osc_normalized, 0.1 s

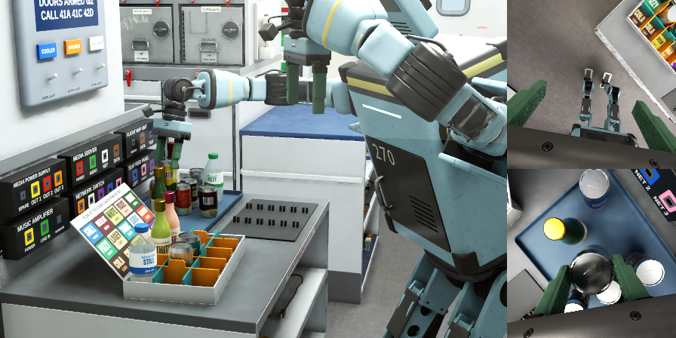R 524 -525 171, 23 14 -96, 50 -86 -1, 52. L 400 163 435, 0 0 -100, 0 -100 0, 110. Base. Camera 916 1370 639, -31 -92 -25, -95 32 0

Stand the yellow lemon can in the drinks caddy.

[-0.001, 0.009, 0.151, 0.000, 0.000, 0.000, 0.14, 0.000, 0.000, 0.000, 0.000, 0.000, 0.000, -1.00, 0.000, 0.000, 0.000]
